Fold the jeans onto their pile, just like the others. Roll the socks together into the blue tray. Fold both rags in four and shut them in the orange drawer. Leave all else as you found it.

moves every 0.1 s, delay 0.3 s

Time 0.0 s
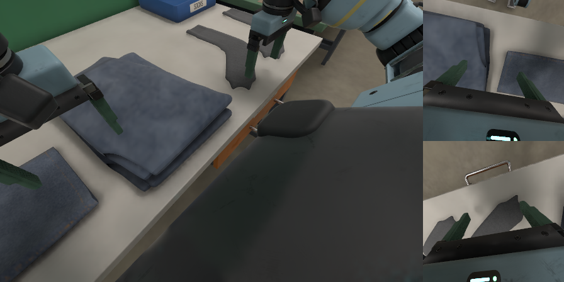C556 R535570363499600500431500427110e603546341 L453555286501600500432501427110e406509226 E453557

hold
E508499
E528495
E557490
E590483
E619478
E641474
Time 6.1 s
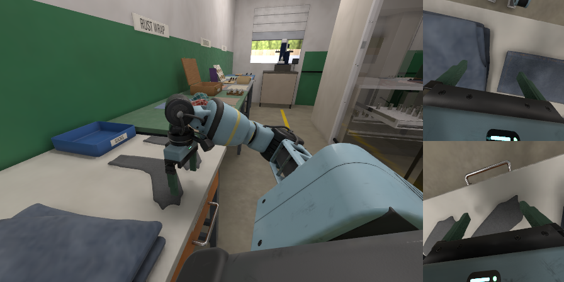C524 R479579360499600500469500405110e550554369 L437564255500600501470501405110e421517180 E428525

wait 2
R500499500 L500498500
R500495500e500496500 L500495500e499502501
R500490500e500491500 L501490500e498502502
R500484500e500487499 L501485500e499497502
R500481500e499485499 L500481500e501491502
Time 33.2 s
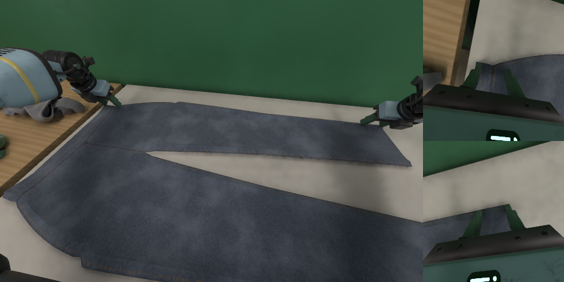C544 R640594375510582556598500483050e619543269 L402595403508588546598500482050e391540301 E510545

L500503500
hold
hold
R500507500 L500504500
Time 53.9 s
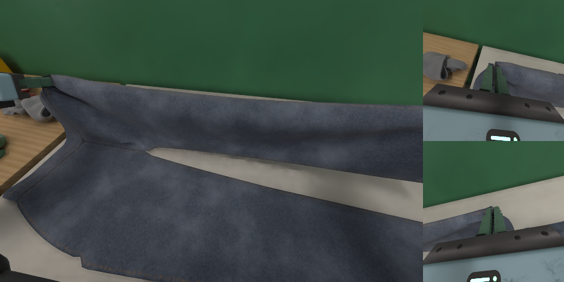C544 R628541318516538591599500483005e643542197 L397549359517538591598500482007e354544242 E510545

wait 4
R502500500
R503500502 L499499502 B498500500
R503500503 L499499504 B496500500
R502499504 L499499505 B495500500
R502499505 L500500506 B494500500
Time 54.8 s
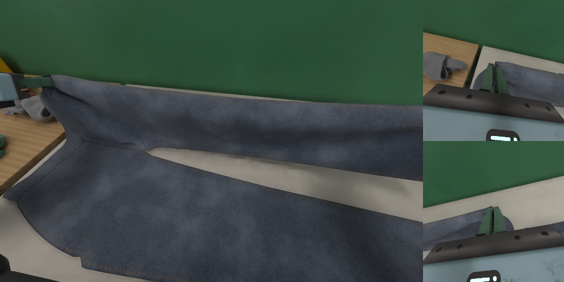C544 R628541318516538591599500483005e643541197 L397548359517538591598500482007e354544242 E510545

R503500508 L500500508 B492500500
R504500509 L500500509 B490500500
R504499510 L500499510 B489500500
R504499511 L501499512 B488500500
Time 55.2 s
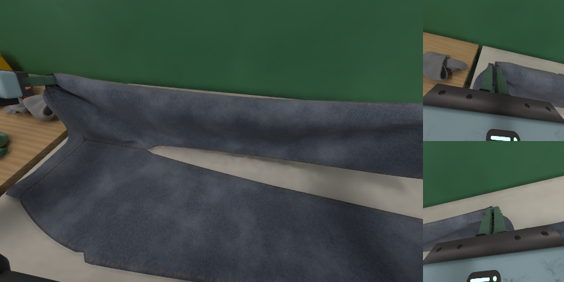C544 R628541321516538591599500483005e643540199 L398549362517538591598500482007e354543245 E510545

R504500513 L501500514 B487500500
R504500513 L501500514 B486500500
R504500514 L501499514 B486500500
R505499515 L501499515 B485500500
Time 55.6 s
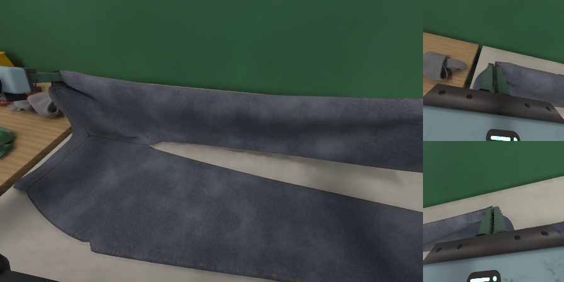C544 R629541326516538591599500483005e644539204 L399548367517538591598500482007e355541250 E510545

R505500516 L501500517 B484500500
R505500516 L501500517 B483500500
R505499516 L501499516 B483500500
R505499516 L502499516 B483500500
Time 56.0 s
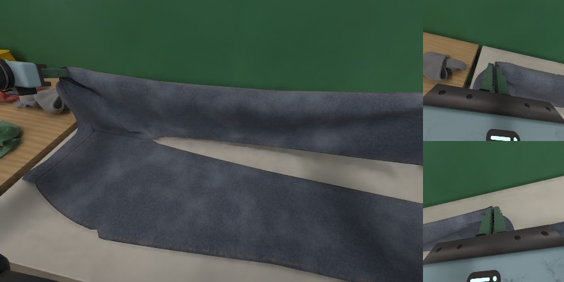C544 R630541332516538591599500483005e644537209 L400549373517538591598500482007e357539256 E510545

R505500516 L501500517e507493514 B484500500
R505500516 L501500517e507491514 B484500500
R505500516 L501499517 B484500500
R505500515 L501500515 B484500500
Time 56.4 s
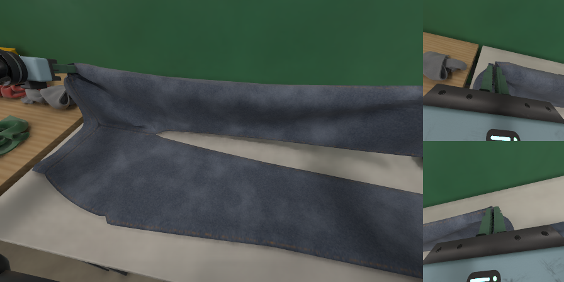C544 R632541339516538591599500483005e644535216 L401549381517538591598500482007e359537262 E510545

R505499514 L501499514 B485500500
R504499513 L501499514 B486500500
R504500513 L501499514 B487500500
R504500512e498496509 L501500513 B488500500
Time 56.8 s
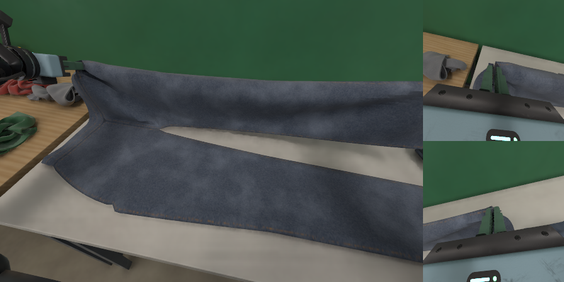C544 R633541346516538591599500483005e643534222 L402549387517538591598500482007e362535268 E510545

R504500510e498495507 L500500511 B489500500
R504499509 L500500509 B491500500
R504500508 L499500508 B492500500
R503499507 L499499508 B493500500
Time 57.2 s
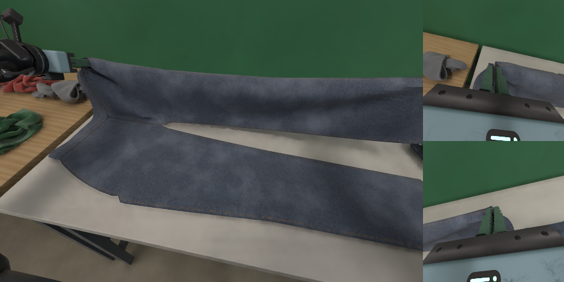C544 R634542351516538591599500483005e642533226 L403549393517538591598500482007e364534272 E510545

R503500504 L499499505 B495500500
R503499502 L499499503 B497500500
hold
R502500501
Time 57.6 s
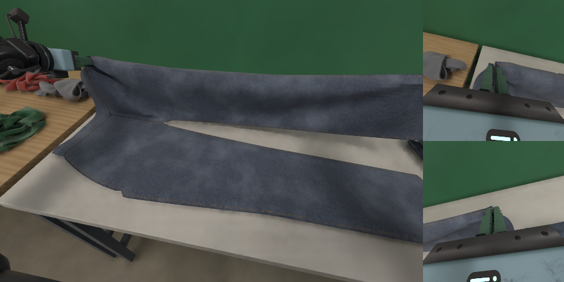C544 R634542354516538591599500483005e641532229 L404549395517538591598500482007e366533275 E510545

hold
hold
L498499500
hold
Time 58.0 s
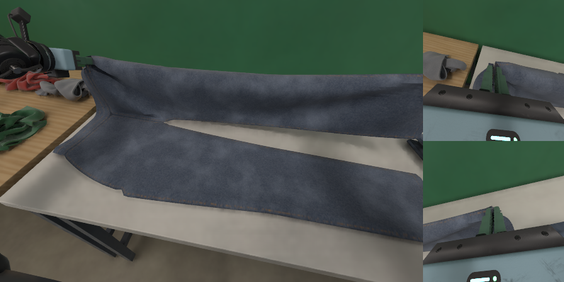C544 R634542355516538591599500483005e641532229 L404549396517538591598500482007e366533275 E510545

hold
hold
R500500500500500500500 L500500500500500500500
hold
